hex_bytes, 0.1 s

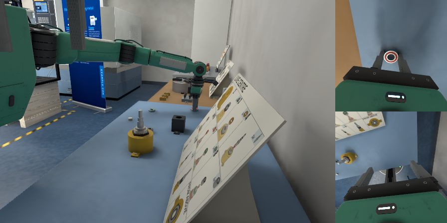R -152 4 279, 0 100 -1, -26 -1 -97, 110. L 159 329 1068, -1 100 1, -26 1 -97, 41. Base. Camera 345, 1 32 95, 100 -4 0

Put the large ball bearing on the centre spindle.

8008008008008008000008018057FC800800800FD4800800800
